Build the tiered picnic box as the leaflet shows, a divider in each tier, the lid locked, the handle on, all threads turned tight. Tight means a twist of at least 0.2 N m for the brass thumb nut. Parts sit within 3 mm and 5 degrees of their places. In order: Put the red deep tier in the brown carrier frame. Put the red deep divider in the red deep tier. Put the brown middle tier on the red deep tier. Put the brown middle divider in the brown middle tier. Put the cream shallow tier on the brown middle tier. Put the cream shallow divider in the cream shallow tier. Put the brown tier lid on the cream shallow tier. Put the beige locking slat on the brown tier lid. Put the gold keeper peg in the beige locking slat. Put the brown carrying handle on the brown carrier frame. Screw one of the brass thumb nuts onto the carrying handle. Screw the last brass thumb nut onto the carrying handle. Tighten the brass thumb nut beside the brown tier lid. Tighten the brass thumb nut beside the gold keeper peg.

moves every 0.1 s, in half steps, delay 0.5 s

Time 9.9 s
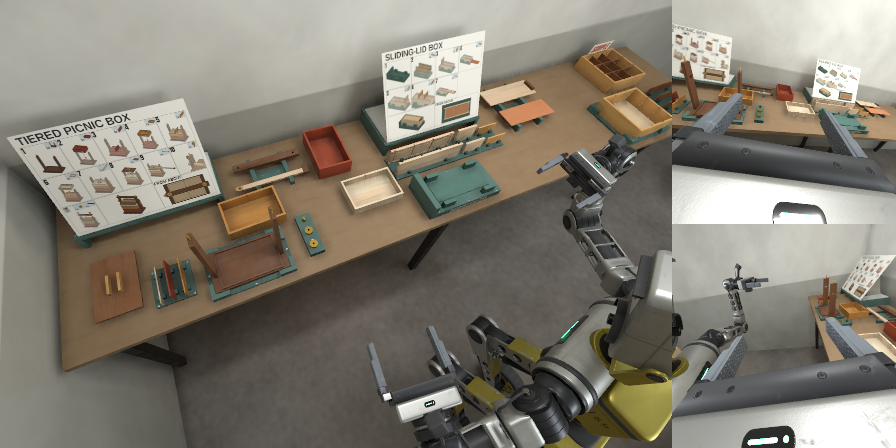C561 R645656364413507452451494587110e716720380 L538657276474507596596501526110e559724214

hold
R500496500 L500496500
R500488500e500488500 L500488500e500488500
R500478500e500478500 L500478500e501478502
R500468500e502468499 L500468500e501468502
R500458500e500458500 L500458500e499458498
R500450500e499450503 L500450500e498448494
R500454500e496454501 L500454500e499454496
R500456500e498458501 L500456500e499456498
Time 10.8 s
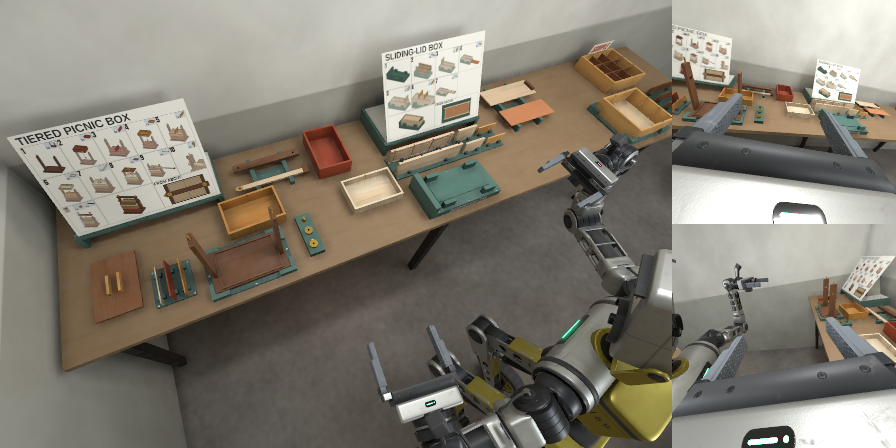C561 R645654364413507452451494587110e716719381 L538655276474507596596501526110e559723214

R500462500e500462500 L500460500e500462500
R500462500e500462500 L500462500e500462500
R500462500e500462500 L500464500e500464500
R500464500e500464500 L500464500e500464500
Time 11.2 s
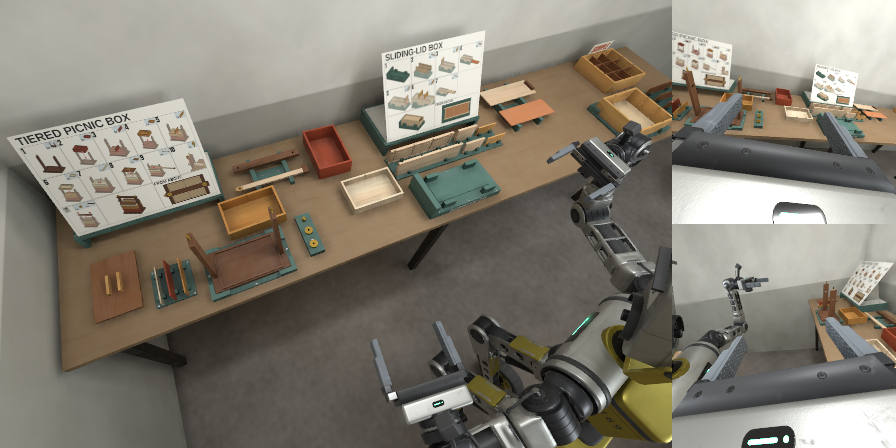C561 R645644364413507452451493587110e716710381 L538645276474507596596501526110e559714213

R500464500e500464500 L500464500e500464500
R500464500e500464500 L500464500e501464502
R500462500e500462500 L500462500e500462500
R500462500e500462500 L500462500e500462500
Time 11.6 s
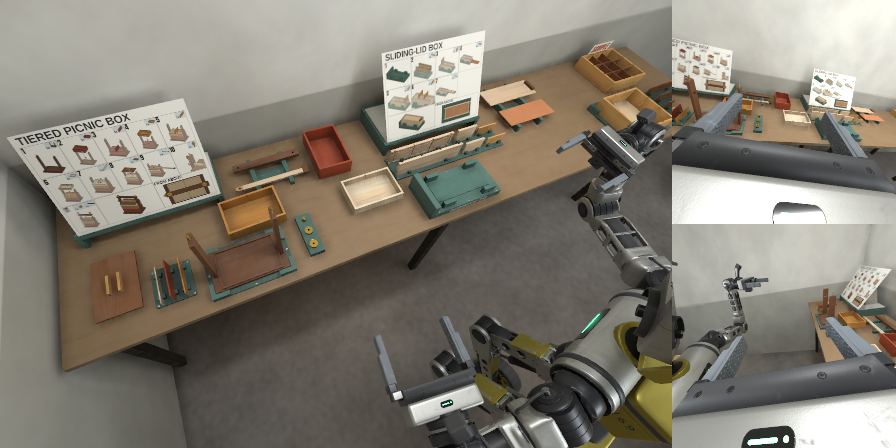C561 R645635364413507452451494587110e715701381 L538636276474507596596501526110e559705213

R500464500e502464499 L500464500e501464502
R500462500e502460499 L500462500e501462502
R500458500e500458500 L500458500e500458500
R500458500e500458500 L500458500e500458500
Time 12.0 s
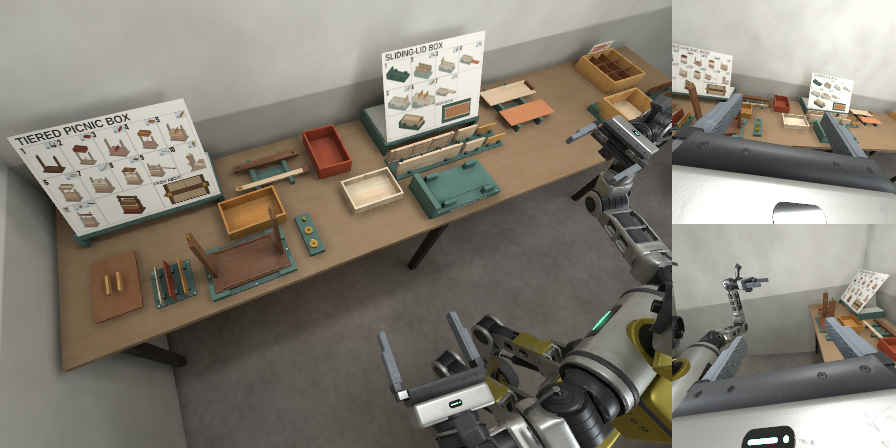C561 R645627364413507452451494587110e715693381 L538628276474507596596501526110e559696213

R500460500e500460500 L500460500e500460500
R500460500e500462500 L500460500e500460500
R500464500e500464500 L500462500e501464502
R500470500e503470497 L500470500e502472506
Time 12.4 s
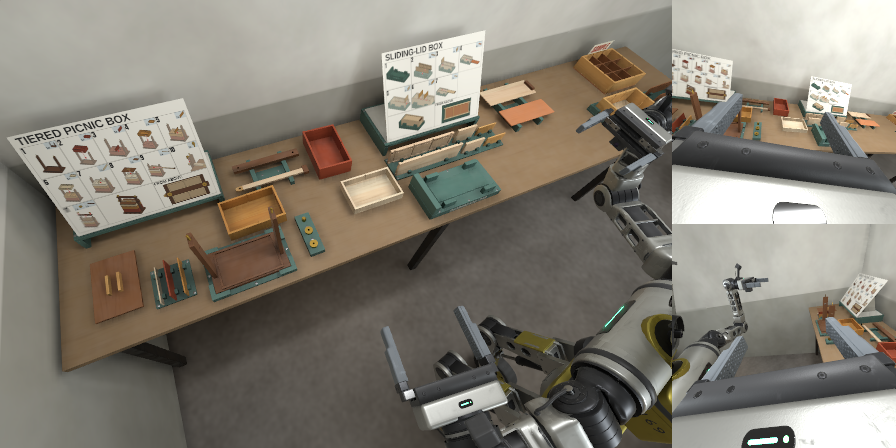C561 R645620364413507452451494587110e715684381 L538621276474507596596501526110e559688213

R500482500e503480497 L500482500e502482506
R500492500
L500498500
hold
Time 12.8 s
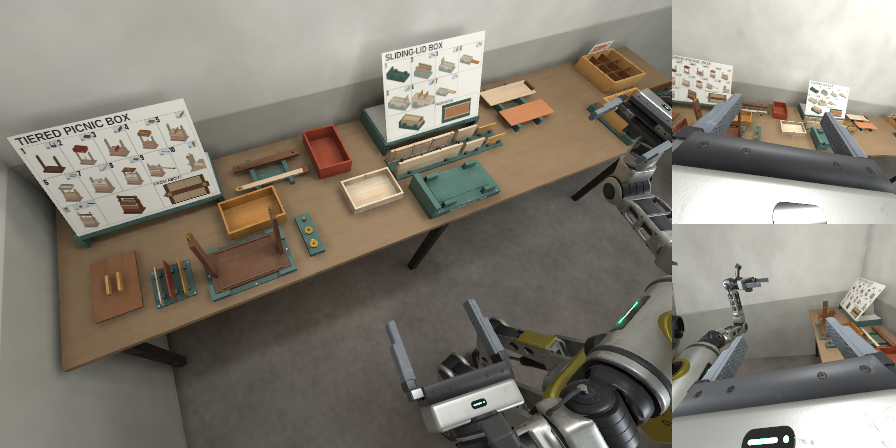C561 R645611364413507452451494587110e715675381 L538612276474507596596501526110e559679213

hold
hold
L498508507497502499460
L497520516496502499460
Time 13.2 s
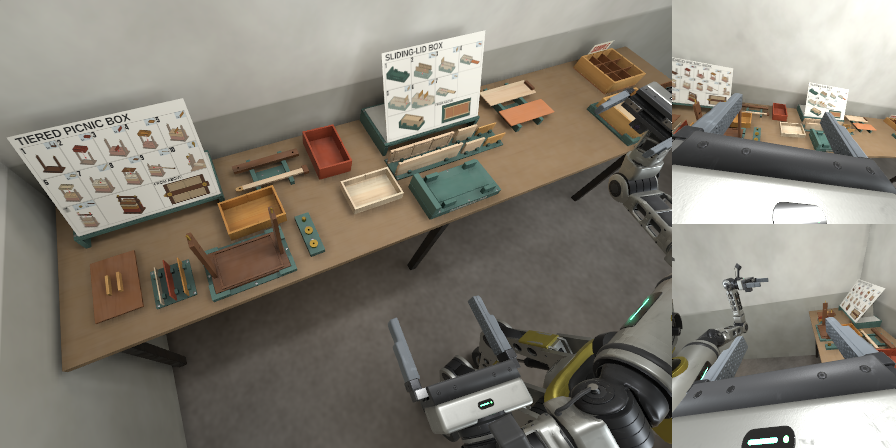C561 R645607364413507452451494587110e716671380 L538607276474507596596501526110e559675214

L493540530491504499460
L490556544486508496460
L488570557483510495460
L488580562482510496487
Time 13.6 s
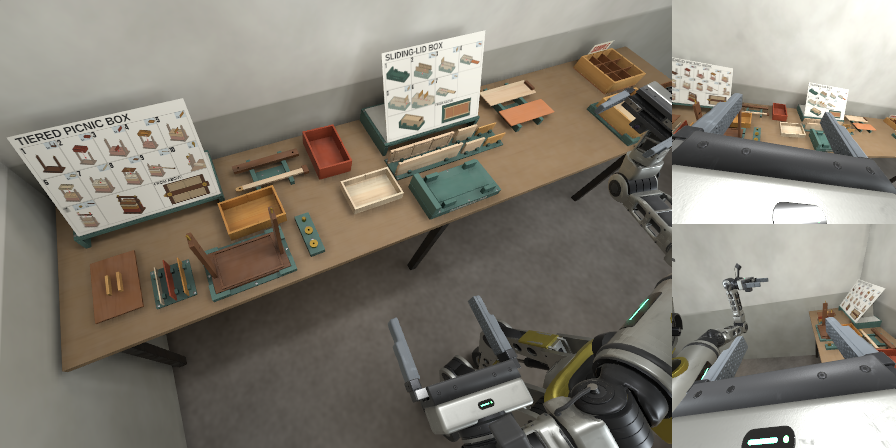C561 R645607364413507452451494587110e716671380 L538607276474507596596501526110e559675214

L488586563482510496500
L488584562482510496500
L488584562482510496500
L485586560484510497500
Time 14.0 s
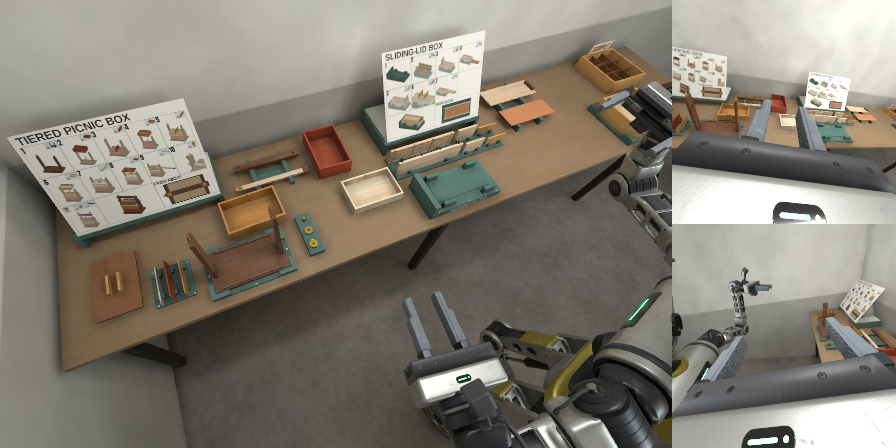C561 R645607364413507452451494587110e716671380 L537617284478516596598501522025e560678215

L485586560485508499500
L485584560487508498500
L487582560487508498500e497510520
L485584560487506498500
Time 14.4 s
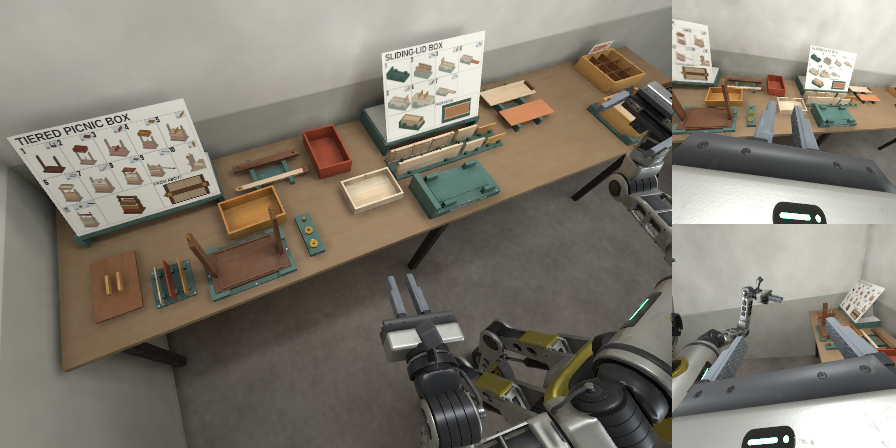C561 R645607364413507452451494587110e716671380 L535633296486528595599501515022e561682216

L485582560487506500500
L485582560487506500500
L483582561489506500500
L483582561489506500500
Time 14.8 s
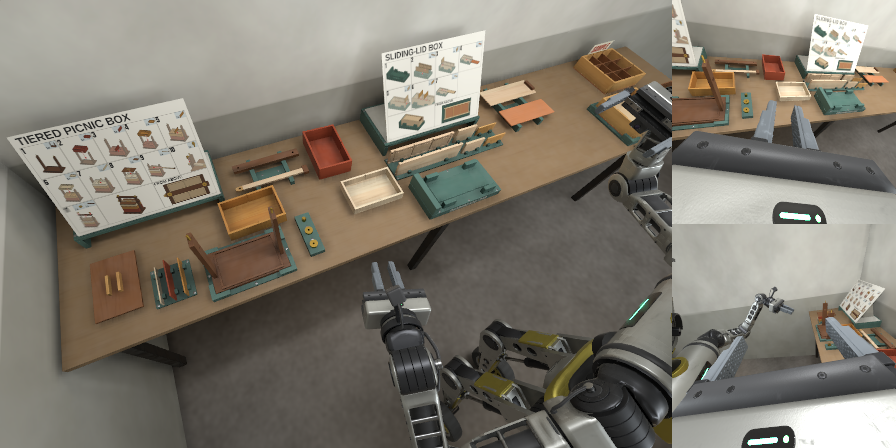C561 R645607363413507452451494587110e716671380 L531655311494540591600500507022e561684218

L484580563487506500500
L483578561487506500500e500518566
L484576557489506500500
L486572551490506501500
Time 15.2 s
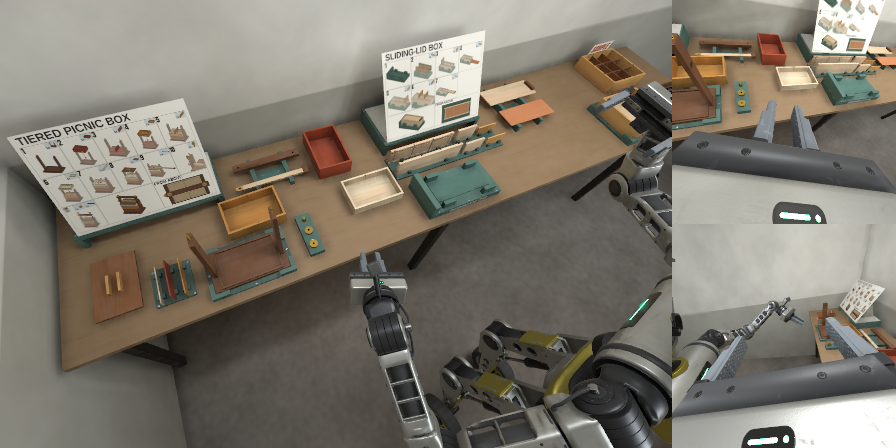C561 R645607363413507452451494587110e716671380 L528673325498549587600500502022e560686224

L489558542490504501500
L492544532492502501500
L493530522496502501500
L496518512498502501500
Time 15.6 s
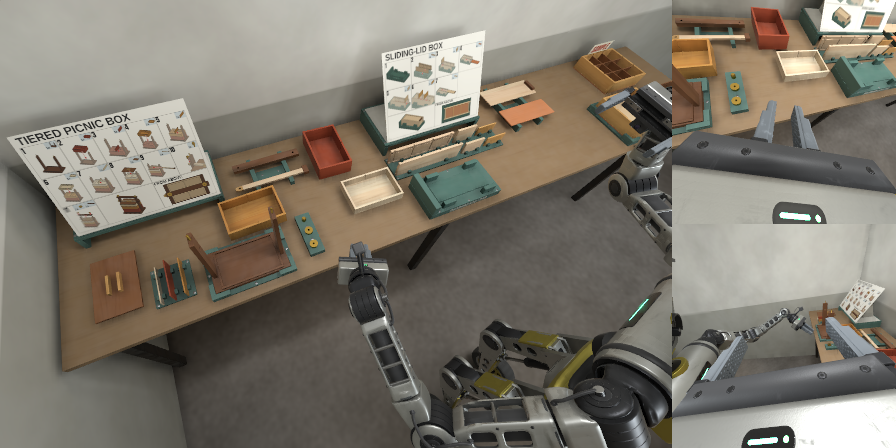C561 R645607364413507452452494587110e716671380 L525691338503557582600500497022e559690237

L499508504
hold
hold
B501500502
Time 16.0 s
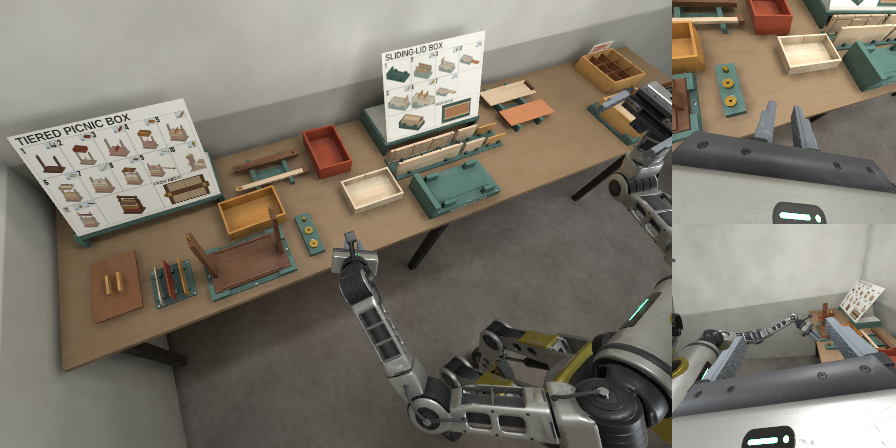C561 R645607364413507452452494587110e716671380 L523703347505562578600500493022e560691247

B504500508
B509500517
L498502501 B514500527
L497502499 B518501536
B522501543
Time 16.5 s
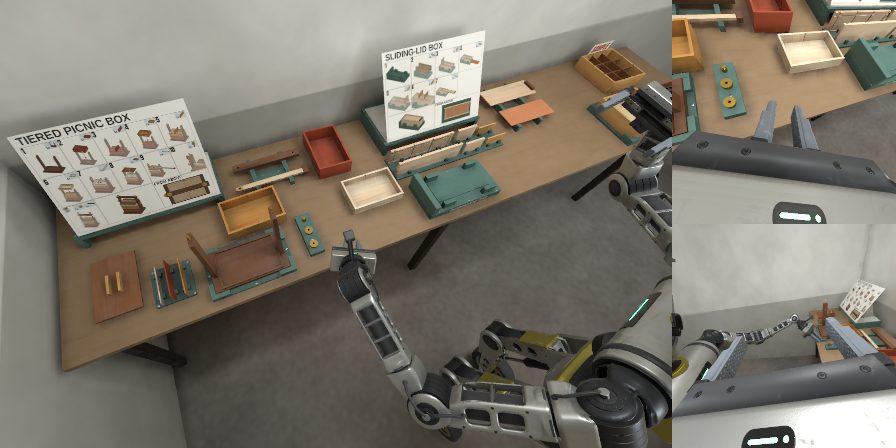C561 R645607364413507452451494587110e716671380 L523705348506563578600500492022e560691249

R497500499 B526501551
B529501558
B532502564
L499502498 B535503569
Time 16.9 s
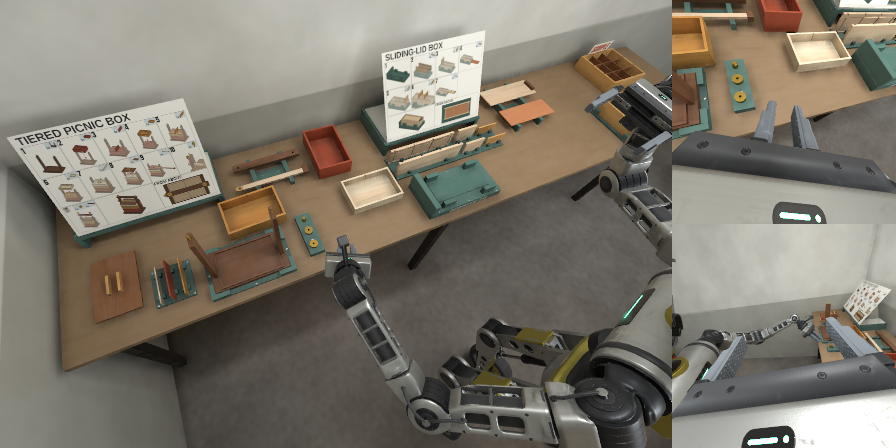C561 R639607365415507448447494585110e708671385 L517705343502563578600500497022e559691247

B538503573
R497500499 L497500499 B539502577
B540503580
L500500500500498500500 B541503581
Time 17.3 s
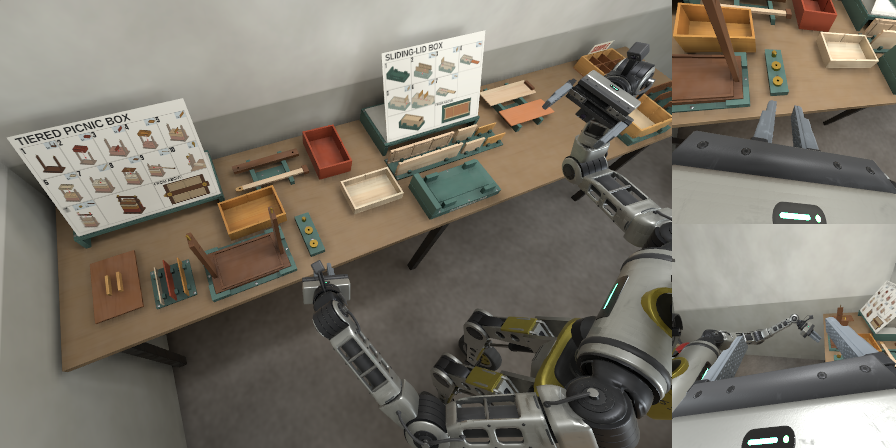C561 R617607366424507435435494576110e682671397 L500705326490563577599500513022e556691237

B541503581
B540503580
B539503578
L501500497 B538503576
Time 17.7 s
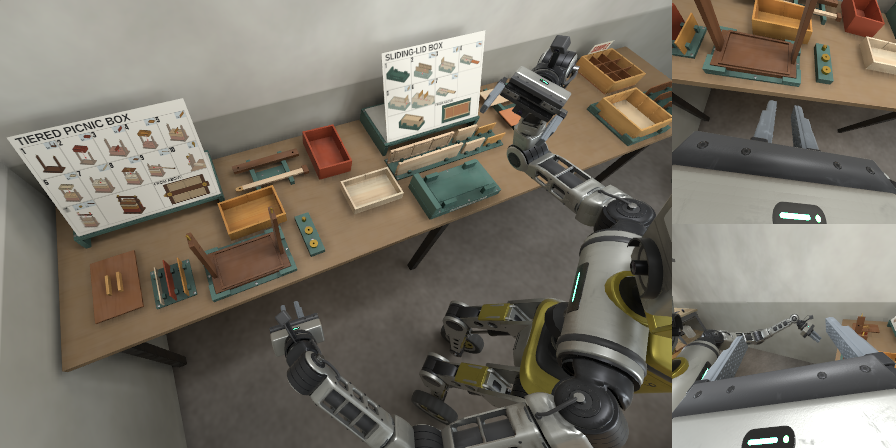C561 R585607363440507420420494560110e642671407 L480705298473563573594500534022e555691224

B537502572
L500500500 B534502567
B531502561
B528502555
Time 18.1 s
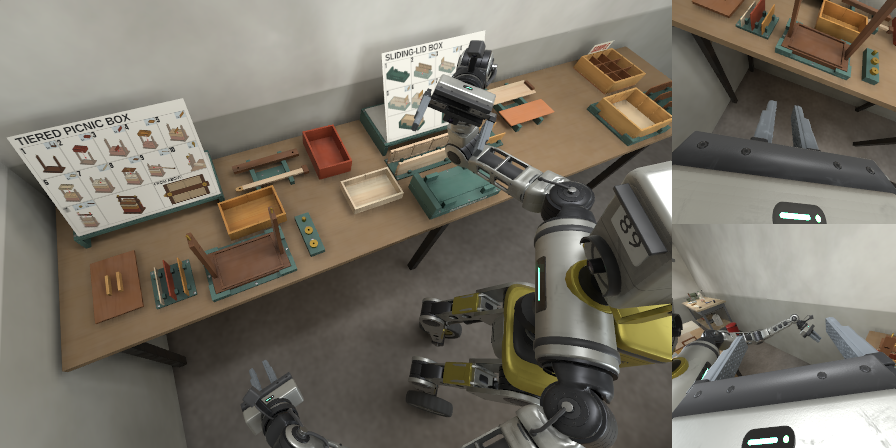C561 R552607351462507408408494538110e596671408 L466705262456563564582500557022e557691208

B524501548
R501500502 L499500503 B520501540
B516500531
L501498502 B511500523
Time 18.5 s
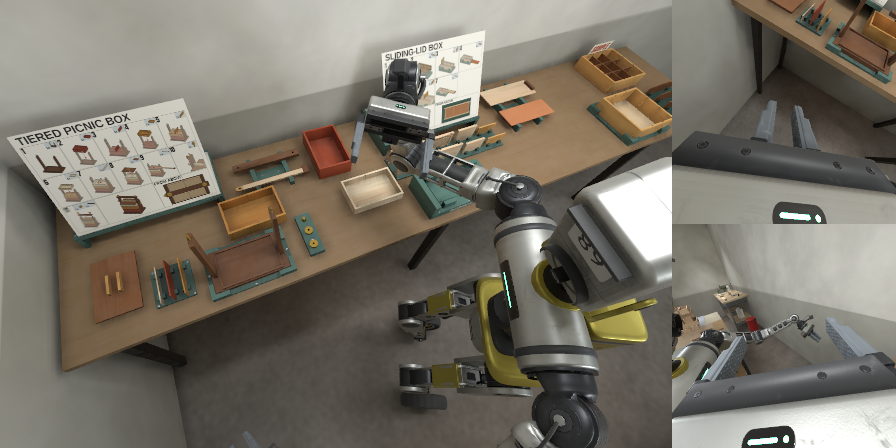C561 R525607333483507402402494517110e556671399 L461705227443563553568500574022e561691195

L501498502500502500500 B507500514
R503498503 L501498502
L499500503 B505500492
B512500479
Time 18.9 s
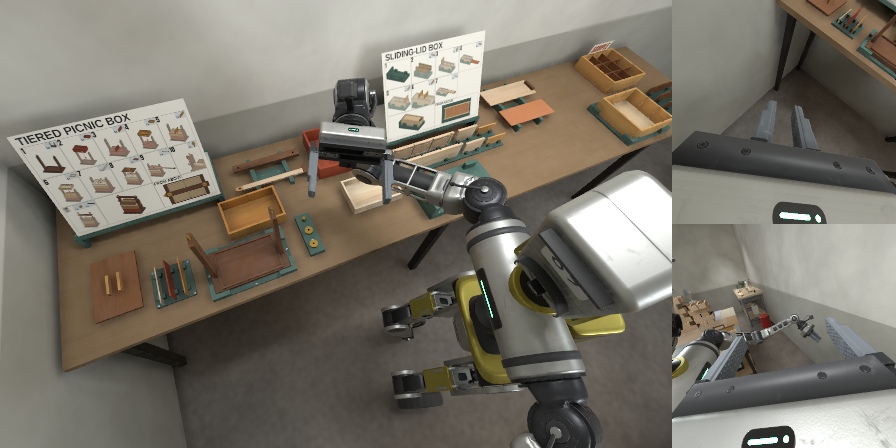C561 R510607318498507400400494502110e531671387 L462705204436563544556500583022e566691187

R497502503 B520499465
L496502501 B528499453
L497500503 B534498443
B538498435
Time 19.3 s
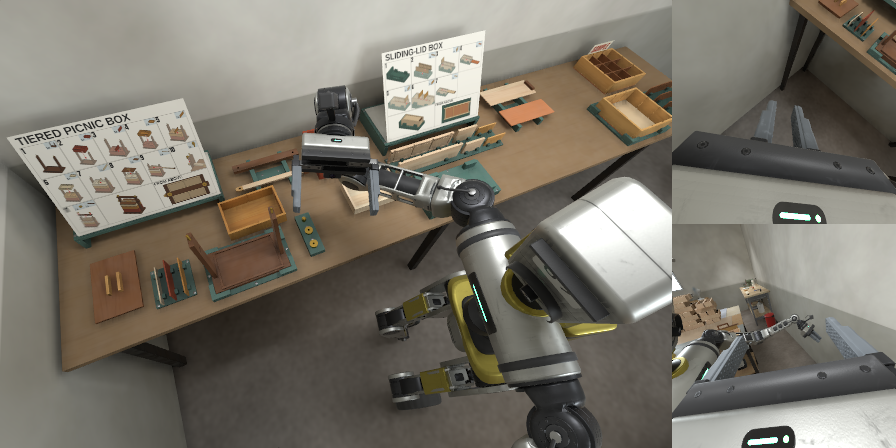C561 R505607313502507400400494497110e523671383 L463705197434563541553500585022e567691185

B541497430
R501500502 L501500502 B543497426
B543497426
B541497429
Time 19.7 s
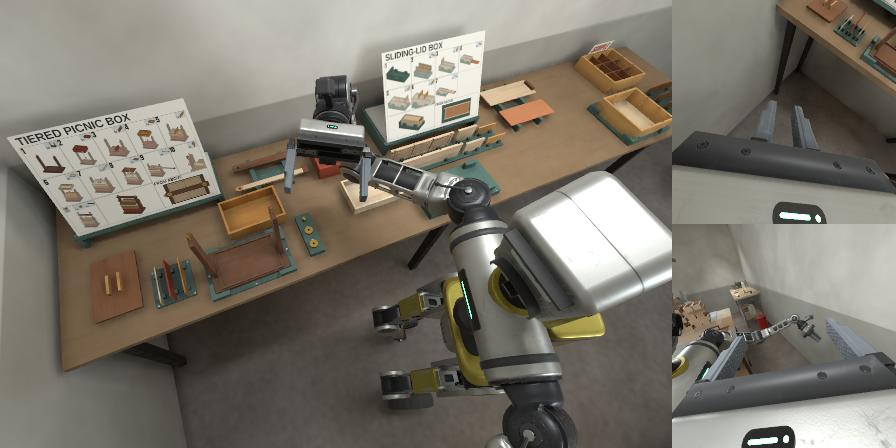C561 R500607322492507401400494507110e524671391 L446705211438563547561500579022e549691189

L500498500 B538498434
B533498441
B528498451
L501498497 B521499463
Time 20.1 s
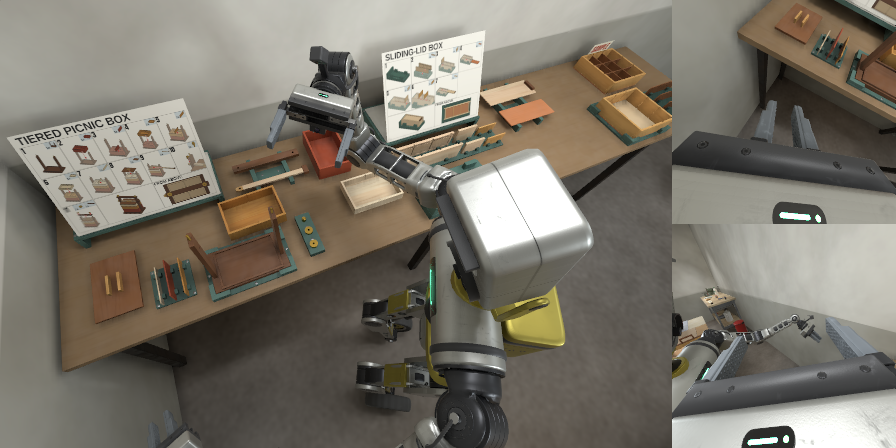C561 R490607343472507404404494528110e529671405 L414705246450563559576500565022e510691203

L501498496 B513500476
R501498496 B506500490
R501498496 L502498495
hold
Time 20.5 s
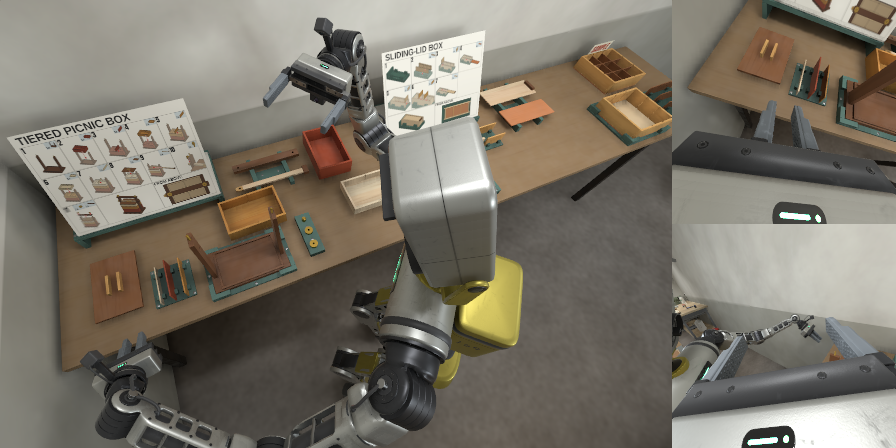C561 R486607365453507412412494547110e536671418 L391705286463563568588500548022e476691224

hold
L500500500
hold
hold
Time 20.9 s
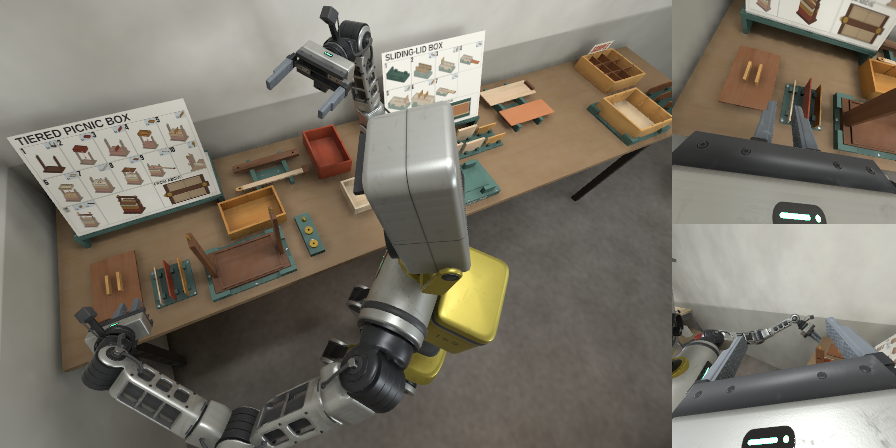C561 R485607374446507416416494554110e539671422 L384705302468563571591500541022e465691233

R501510508503506497460
R503522520507514495460
R507536532510524492460
R508548542511530490465
R508554546512532487500
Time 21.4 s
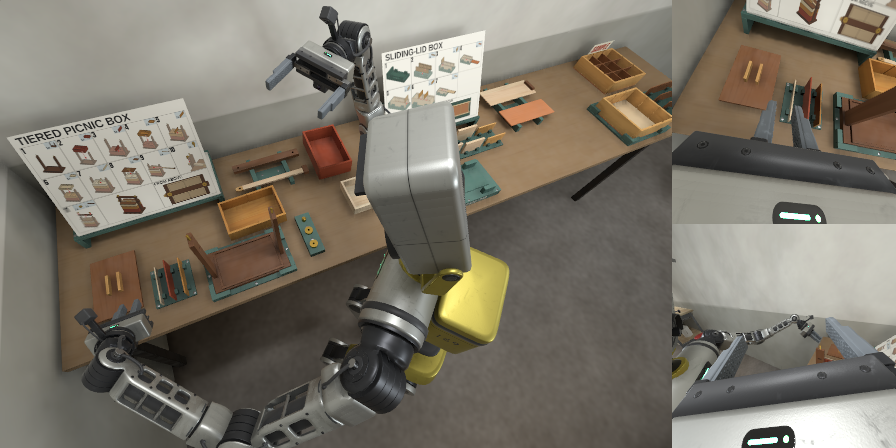C561 R485607374446507416416494553110e539671422 L385705301468563571591500541022e465691233

R508554548512532487500
R508554548512534485500
R509554550511534483500
R509556550511534483500
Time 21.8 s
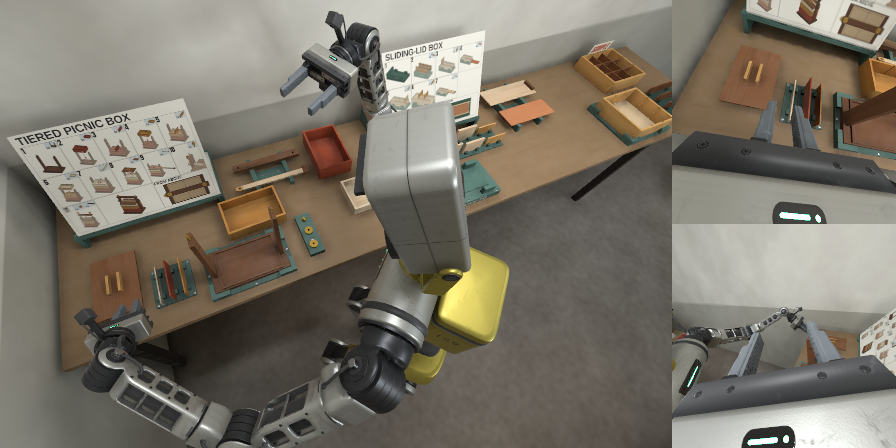C561 R486612379436514424423494564047e545672425 L385705301468563571591500541022e465691233

R511558549509532484500e558506501
R511556549507532483500e552508499
R511556551507534483500
R514558552507534483500
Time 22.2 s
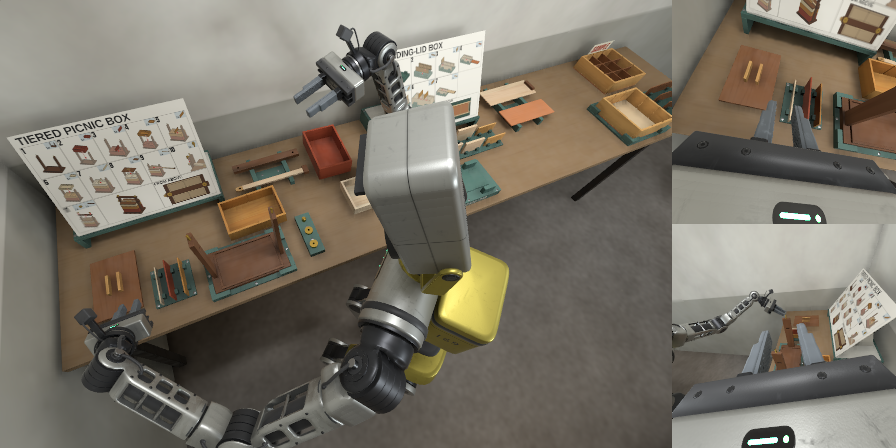C561 R488624389422527444441495581036e560674428 L385705301468563571591500541022e465691233

R516560552504534482500
R516560552503534480500
R518560551503532480500
R518560551502532482500
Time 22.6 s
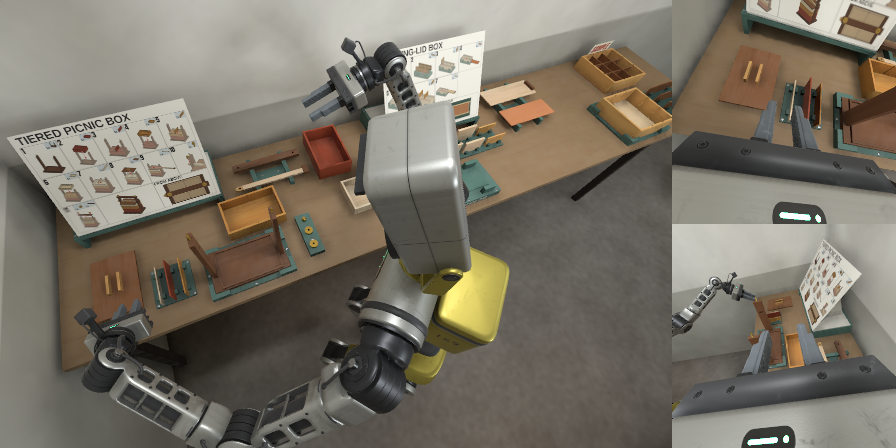C561 R490637400415540467462496592036e573675429 L385705301468563571591500541022e465691233

R518560551500534483500
R520560550498534482500
R521560548497534480500
R521560548497534480500
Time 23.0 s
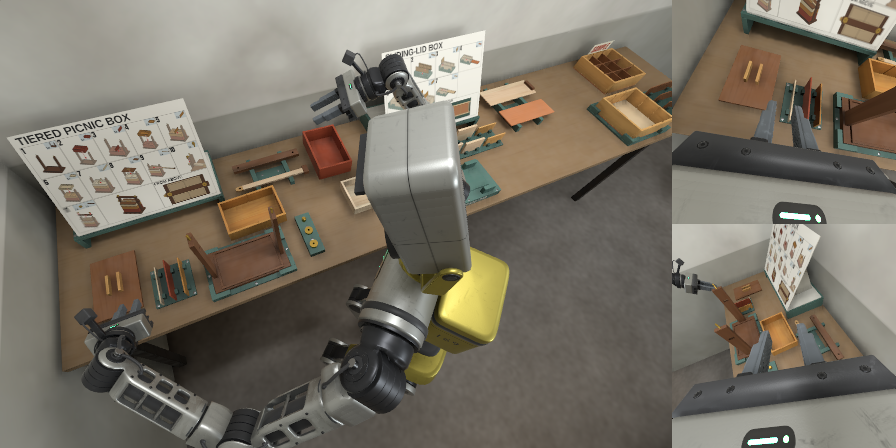C561 R494650412416553490486496599036e584676427 L385705301468563571591500541022e465691233

R521560548496534482500
R521558548494534483500
R522556545494532483500
R522556543492532484500
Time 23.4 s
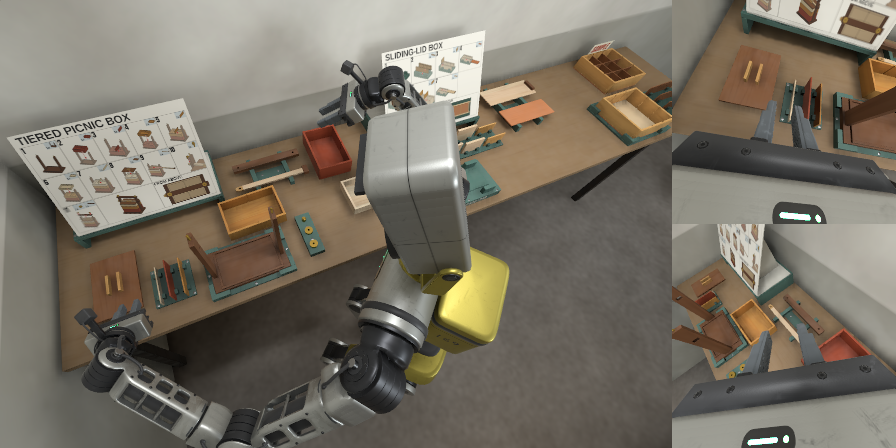C561 R498663423424564510511497599036e589680425 L385705301468563571591500541022e465691233

R521556541490534484500e502502499
R521556541490534484500
R523554541490534484500
R522552539488534485500
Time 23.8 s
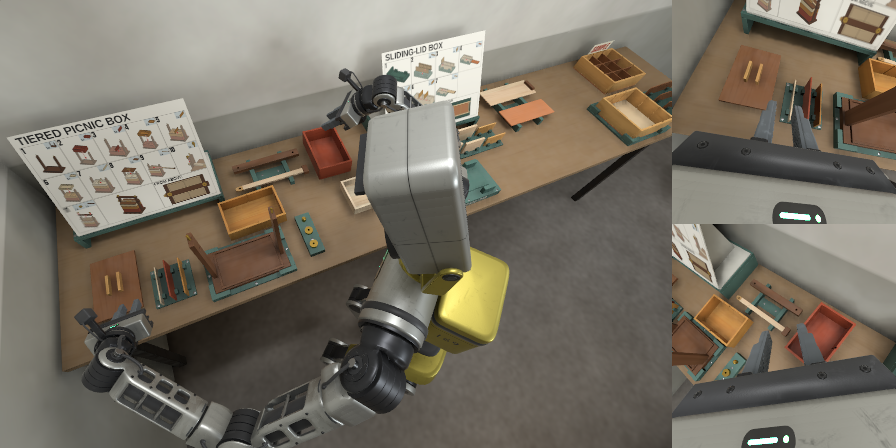C561 R503676433438574525536498593036e592681423 L385705301468563571591500541022e465691233

R521552537488534485500
R519552536487532488500
R519552536485532488500
R520554533486534490500
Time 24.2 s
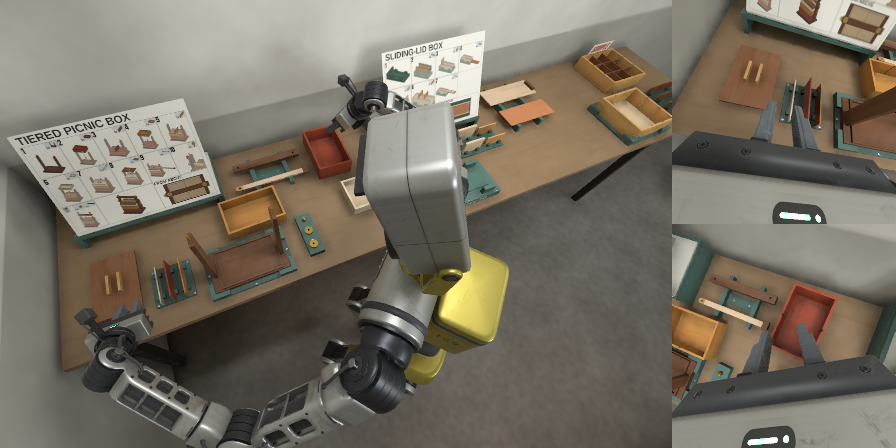C561 R507688442454583533558499582036e593682423 L385705301468563571591500541022e465691233

R520554533486534490500
R518552532485530493500e482518496
R514546529487528494500e482518496
R512534521490520495500e486512496
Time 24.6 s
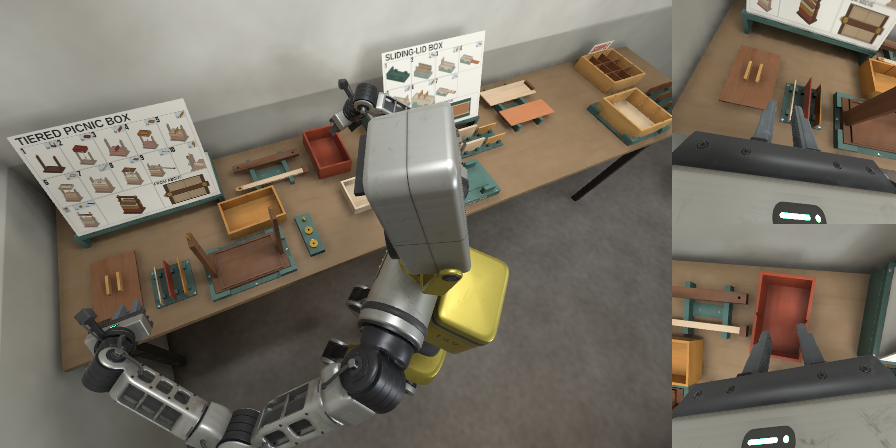C561 R512698449470589534574499567036e593681423 L385705301468563571591500541022e465691233

R507520513494512496500
R504510505497506499500
hold
R500500500
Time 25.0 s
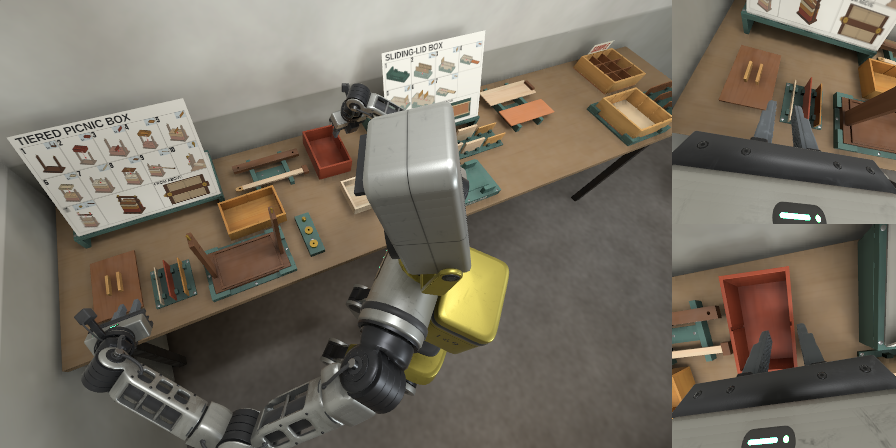C561 R516711458486595528590500544036e590683423 L385705301468563571591500541022e465691233

hold
hold
R498510501
R497520503
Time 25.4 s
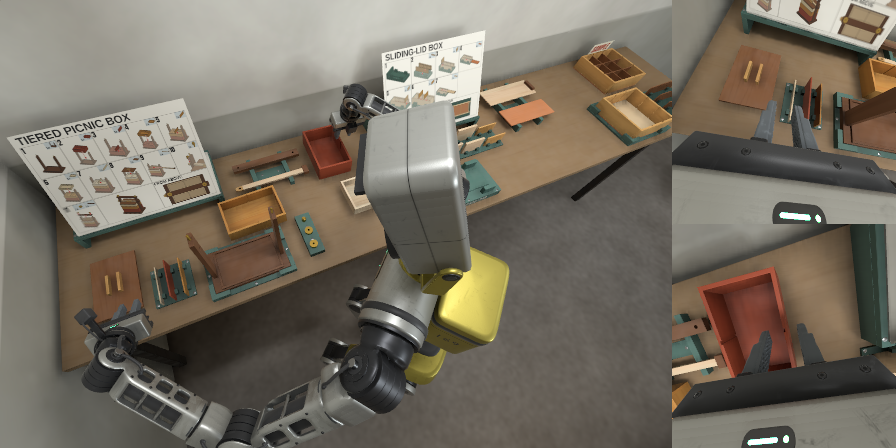C561 R518715460490596525593500537036e587685423 L385705301468563571591500541022e465691233

R499534503
R501544502
R501546502
R501540502502500499500
R500532500
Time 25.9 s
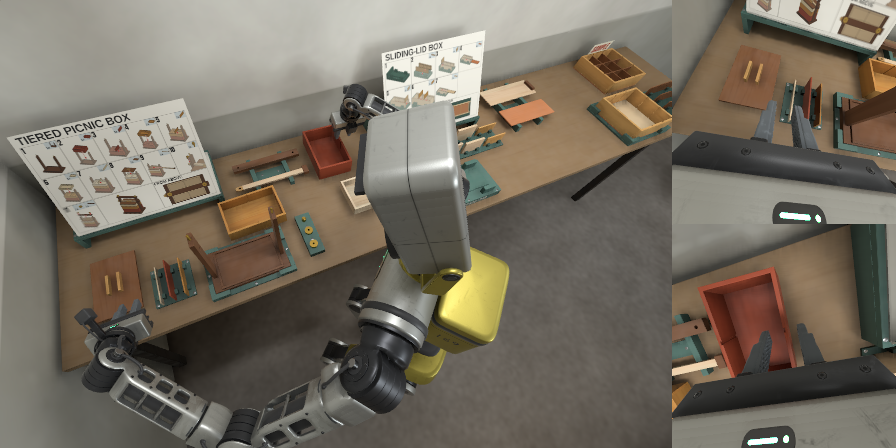C561 R518715460490596526593500537036e588685423 L385705301468563571591500541022e465691233

R500520500
R500508500
hold
hold
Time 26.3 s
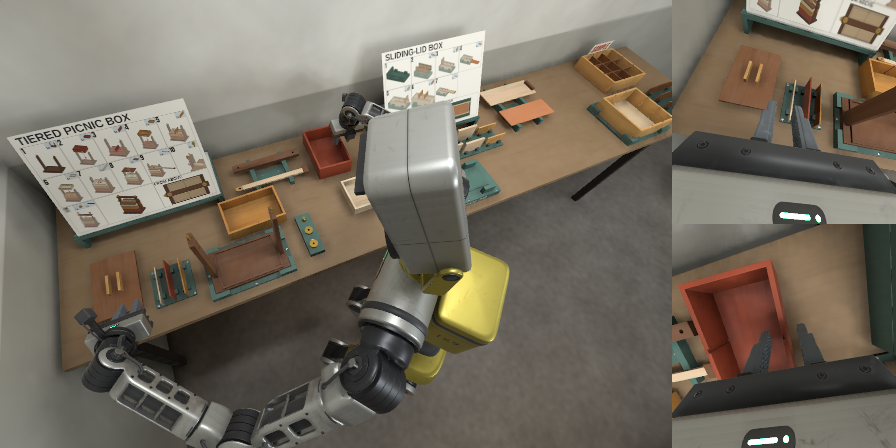C561 R517724461490596525593500537036e588688421 L385705301468563571591500541022e465691233

R500500500500500500464
hold
hold
hold
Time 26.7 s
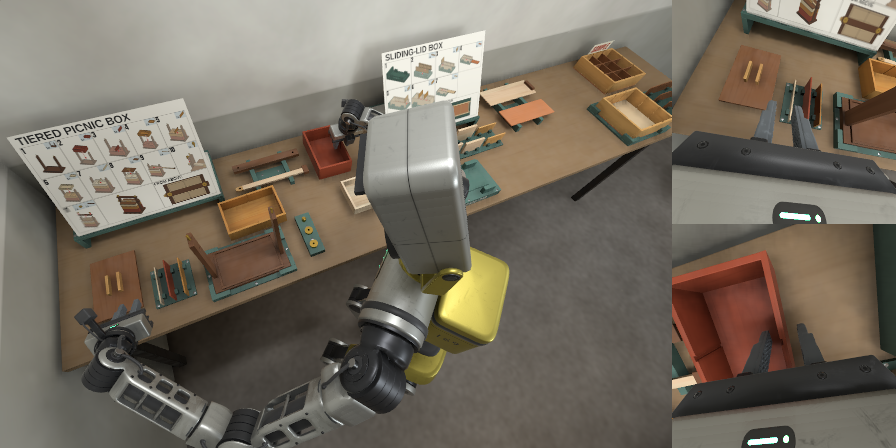C561 R517730461490596526593499537036e589689420 L385705301468563571591500541022e465691233

R500498500
R500488500
R500474500
R497450499
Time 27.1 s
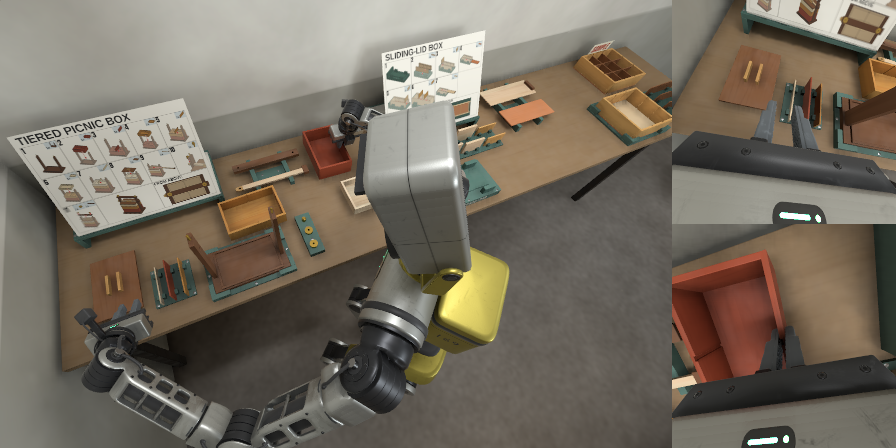C561 R517730461490596526593500537007e589690420 L385705301468563571591500541022e465691233

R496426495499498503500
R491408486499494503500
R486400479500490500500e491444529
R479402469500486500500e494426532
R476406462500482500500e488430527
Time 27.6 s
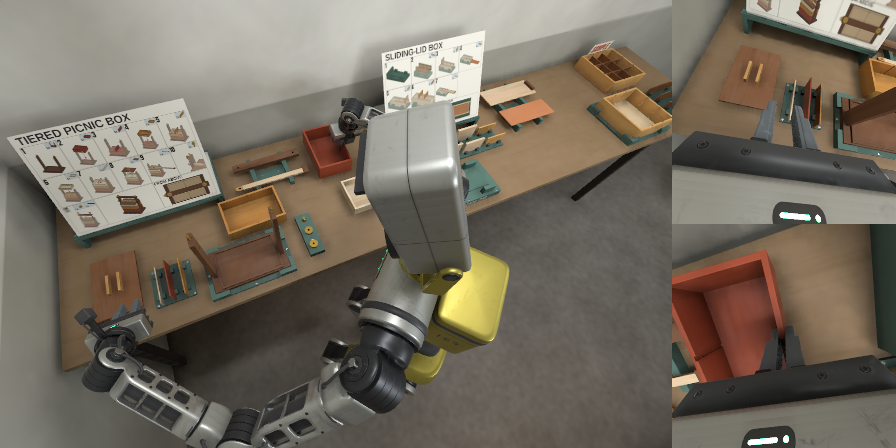C561 R517727461491596526593499537007e589689421 L385705301468563571591500541022e465691233

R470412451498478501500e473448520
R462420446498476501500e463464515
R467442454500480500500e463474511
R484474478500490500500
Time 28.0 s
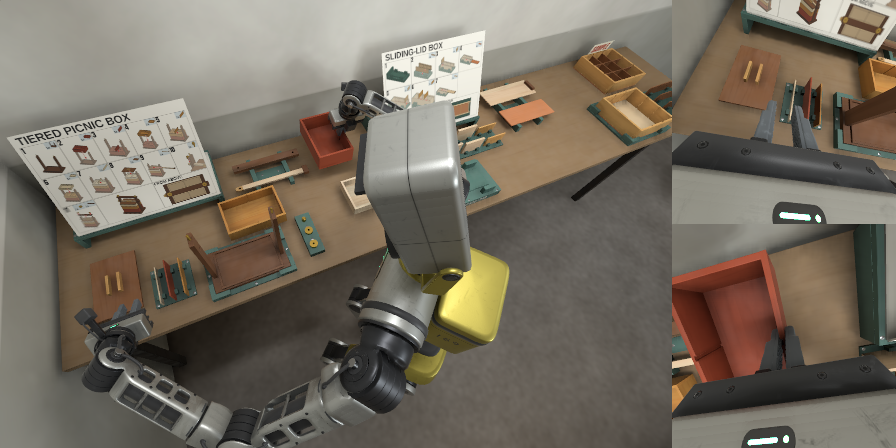C561 R515709458489596526591500541007e587680425 L385705301468563571591500541022e465691233

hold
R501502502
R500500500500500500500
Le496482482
